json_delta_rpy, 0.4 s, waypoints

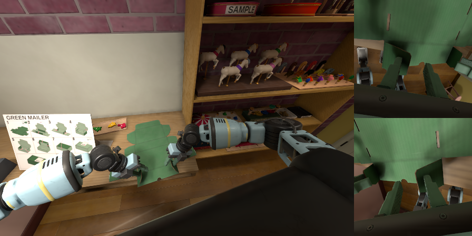R 408 -84 66, -1 48 -88, 2 -88 -48, 40. L 408 59 65, 0 -48 -88, 1 -88 48, 40. Base. Camera 117 -26 630, 71 -23 -66, -30 -95 0

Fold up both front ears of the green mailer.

{"right": {"position": {"x": 0.9, "y": 26.9, "z": -31.7}, "rotation": {"roll": 1.4, "pitch": -0.5, "yaw": 0.0}}, "left": {"position": {"x": 1.8, "y": -27.4, "z": -31.6}, "rotation": {"roll": -1.2, "pitch": -0.3, "yaw": 0.1}}}
